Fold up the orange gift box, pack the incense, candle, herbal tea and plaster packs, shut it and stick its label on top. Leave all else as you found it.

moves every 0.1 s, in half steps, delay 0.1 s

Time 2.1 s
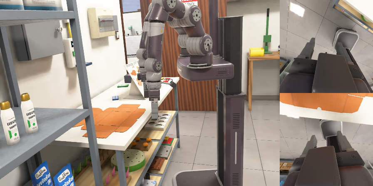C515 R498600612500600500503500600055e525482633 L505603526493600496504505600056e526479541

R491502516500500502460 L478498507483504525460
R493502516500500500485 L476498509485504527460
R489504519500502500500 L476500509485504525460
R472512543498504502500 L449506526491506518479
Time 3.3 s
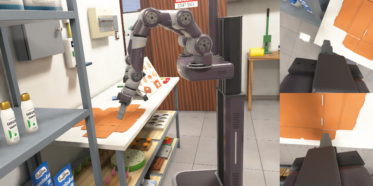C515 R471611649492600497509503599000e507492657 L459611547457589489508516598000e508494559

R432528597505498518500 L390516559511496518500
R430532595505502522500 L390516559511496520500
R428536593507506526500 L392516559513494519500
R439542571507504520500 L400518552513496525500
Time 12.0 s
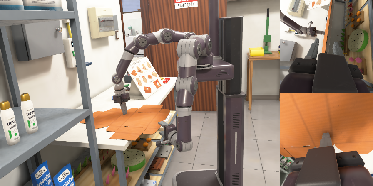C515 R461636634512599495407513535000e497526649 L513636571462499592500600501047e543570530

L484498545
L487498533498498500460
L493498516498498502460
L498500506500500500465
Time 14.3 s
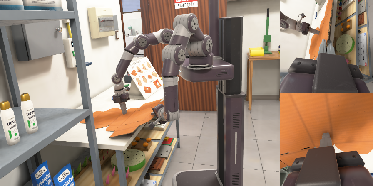C515 R461636634512599495407513535000e496526649 L506621582467529590541590486007e531532537

L467442517488502464500
L465444518488502464500
L461448520488502464500
L457450520488502464500
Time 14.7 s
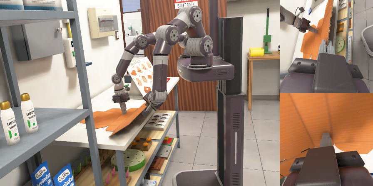C515 R461636634512599495407513535000e496526649 L499606584480549585568570476007e527512545

Re502510500 L455454522488502464500e466448536
L453458522488502464500
L449462522488502464500
L447466524488500464500
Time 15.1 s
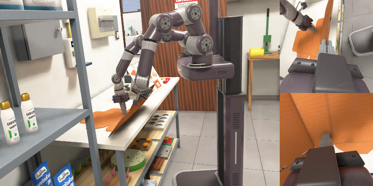C515 R461636634512599495407513535000e497526649 L489597588495561579583546470007e520500553

L447470524488500464500
L445474524488500464500
L443478525488500464500
L445484524489498466500
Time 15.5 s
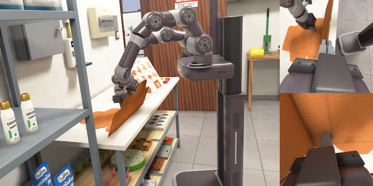C515 R461636634512599495407513535000e497526649 L479591592511566574592522467007e512498560

L455490520491498474500
L467494515493498482500
L482496509496500490500
R506508502
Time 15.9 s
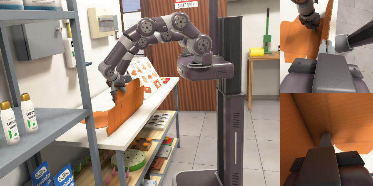C515 R461636634512599495407513535000e497526649 L467588596528567569594497466007e503504564

R504492502
R498474504500502504500 L504500500500498502500
R488456511501514532500 L520502493503498512500
R485444519501526562500 L541506486507500522500
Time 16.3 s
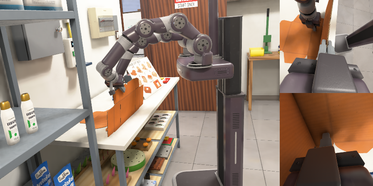C515 R460634635511599495407512535000e497523649 L466588597528567569594496466007e503504564

R487434515487526579500 L559510479511500532500
R485428513474520585500e547440520 L567518477514500537500e527486485
R483432523467526562500e525480517 L567526477514500539500e549494472
R483440527455534526500e512472548 L567532477514500539500e533504485
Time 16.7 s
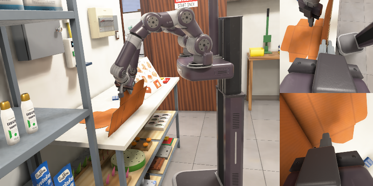C515 R456621638457589489421468553000e506504651 L477590593512566574592521467007e511497559

R475452531446536504500 L565538477514502541500
R468460537444536496500 L563544477516502541500
R460468544442534495500 L559552479516500541500
R454472548442532493500 L555556484516500541500
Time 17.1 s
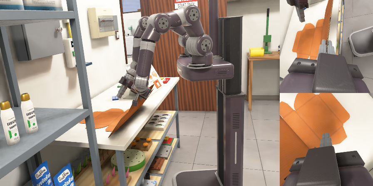C515 R451609645442577472443487581000e506499663 L491599587491557582580554471007e520502550

R450476550443528488500 L549562486516500541500
R446478552445524486500 L545566486514500541500
R446484550451518484500 L540570488514500541500
R450490546457512480500 L532574491516500541500
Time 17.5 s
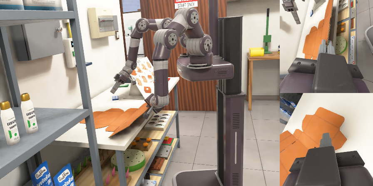C515 R439604655440566454462528588000e502503679 L502612584474540588557580480007e526521539

R456502536465506474500e489526529 L524576493516500541500e539632484
R459514526471502469500 L520576495514500541500
R467522519480500465500 L514562497509498534500
R477522515492500462500 L506544500507498522500
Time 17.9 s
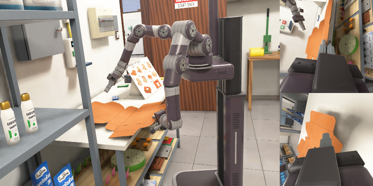C515 R429604663450562439476557578000e498513688 L507629582465518592526596491007e534550533

R488514511499500474500 L504524500502500510500
hold
R502498502500502498500
R502498500
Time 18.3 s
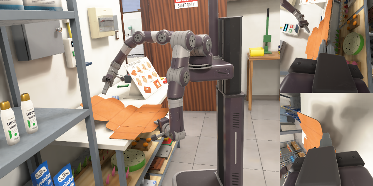C515 R425608665463568437487563576000e496521689 L508635582462511592516599495007e536560534

hold
hold
hold
R502500502
L502502498
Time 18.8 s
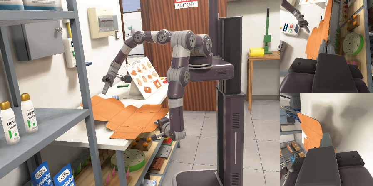C515 R425608665463568437488563576000e496521689 L508634582462511592516599495007e536560534

hold
hold
hold
R498520502498504498500 L500494500493498486500
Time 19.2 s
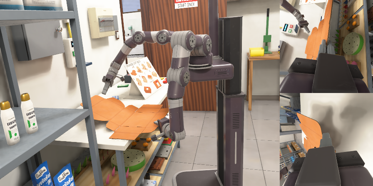C515 R425608665463568437488563576000e496521689 L508635581463511592516599495007e536560534

R492544502496508494500 L498488500489498472500
R486558501494510490500 L494482502484500463500
R484560497494510490500 L492480502482500455500
R481542485496508496500 L492480502482500449500
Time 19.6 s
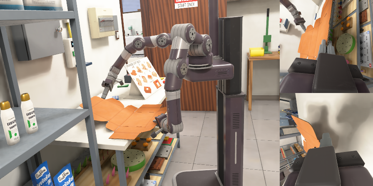C515 R423616665463568437494566575000e495531689 L508633582465523591532594488007e533551534

R481520473 L490482504480500449500
R481508467 L488482505480500449500
R479504467 L486484505482502449500
R481504467 L484486507482502449500
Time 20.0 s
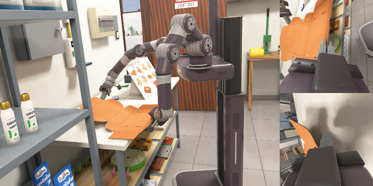C515 R418623659463568437498567574000e495542686 L505628582480549585568569476007e526533538

R485498469502500502500 L484486509482500449500
R499466476507490512500 L482488509482500449500
R519432485513478521500 L482490507482502449500
R541416480517472527500 L482492509482502451500
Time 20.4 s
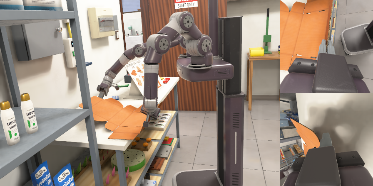C515 R416618653462568437490564576000e494542681 L501626584502564577588535468007e517523546

R559416473521468529500 L484496509482500451500
R569424469521468527500 L486496507484500459500
R575430467519470525500 L490498504489502468500
R583438464515472519500 L496500504493502482500
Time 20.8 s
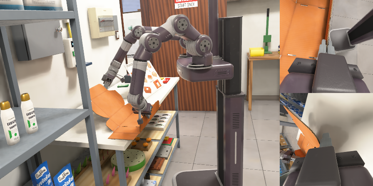C515 R428602648460569439461547579000e496512679 L497625585524568569594500466007e508521552

R590444462511474514500
R594454462508474510500 L502498502
R598464462508474510500
R598478464509472512500
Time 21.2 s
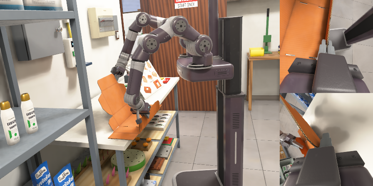C515 R445591641463570439444536575000e504493674 L497625586528568567594495465007e506522554

R596488464509472512500 L502498500500500502500
R594496464506478508500 L506498498505500514500
R594500464506484506500 L512498495509498526500
R591506466504490502500 L518500495514498535500
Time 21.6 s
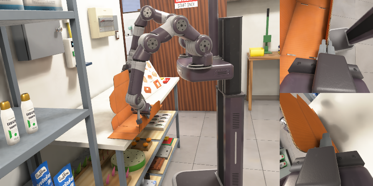C515 R467588632468571437428525565000e511484670 L497625585524568569593503465007e507521553

R583514470 L520500493518498541500
R577524473502498498500e502502490 L520502493518498545500e545514470
R573530475504500498500 L520506493518498545500
R567536475506500496500 L518508493518498543500
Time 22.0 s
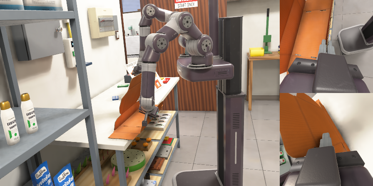C515 R485592626470572438426523563000e515482665 L501626584502563577587537467007e515522547

R561540477506498496500 L518508495518498543500
R555546482506498496500 L518510495518498545500
R551550484506500496500 L516510495518498545500
R545554486508500498500 L514510497514498537500
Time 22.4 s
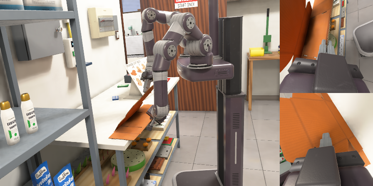C515 R497602621472576441426522564000e514488657 L505628582482549585569568475007e523530540

R540554488506500498500 L510508500511498528500
R532544491504500498500 L506502500507500516500
R520530495 L502498502502500506500
R502500504e508498500
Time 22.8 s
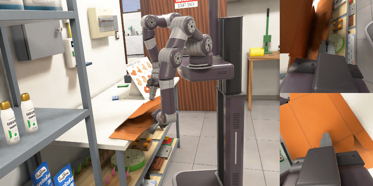C515 R504612618473578444427521565000e512498649 L506630582473540588556581480007e528538536

R486470511
R469446515496500502500
R453432518492500504500
R441432523490500504500 L500494502498502490500
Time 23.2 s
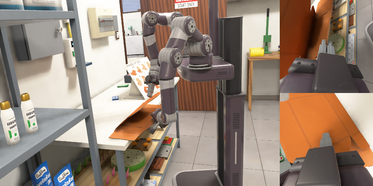C515 R500605620472577443427521564000e514493652 L506630582473540588556581480007e528538536

R433436527490500504500 L496490502493502478500
R425444531492500504500 L490488506487500467500
R417454536494500502500 L486484507484500459500
R408466538496500502500 L484484507482500455500
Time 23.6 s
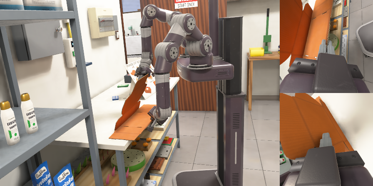C515 R484592626470573438426523563000e516483663 L505628583482551584570566475007e525532539

R404476538496502502500 L484486509482500453500
R398486541494512496500 L484488509482500453500
R394498543492522490500 L484492507482500451500
R390510545489528486500 L482494507484500451500
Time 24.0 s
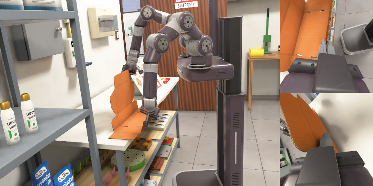C515 R462588634469571437430528566000e511484670 L501625584504564576589533468007e516522546

R392520543489530486500 L482494509484500455500
R408528538492528490500 L490496506489500472500
R429528529494522492500
R465516516496514496500
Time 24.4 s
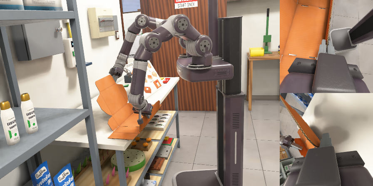C515 R440594643464570439447539576000e503495675 L497625585521568570594506466007e508520552

R490502504
hold
R502498498 L502500500500500498500
hold
